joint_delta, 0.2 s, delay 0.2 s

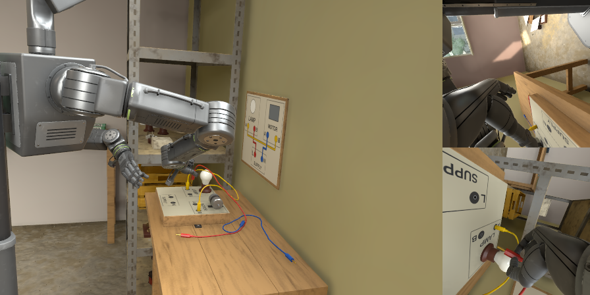R joints 79 32 -118 108 -11 -50 37, 557 -47 118, 83 -21 -52, 25 97 0, 1, tips 15 29 90, 15 47 91, 5 38 52, -8 36 47, -18 35 43. L joints 23 46 -53 121 90 -46 -119, 362 12 114, 52 -63 -58, 77 64 0, 81, tips 13 10 103, 18 -89 104, 3 -90 105, -11 -90 102, -24 -88 86. Torso joints 773. Base. Camera -267 -942 492, 71 67 -21, 69 -72 7

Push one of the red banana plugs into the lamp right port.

R443475496427385541535499t501510496i502491494m500500500r499500500l501499501 L500500500500501500499500 B500500500
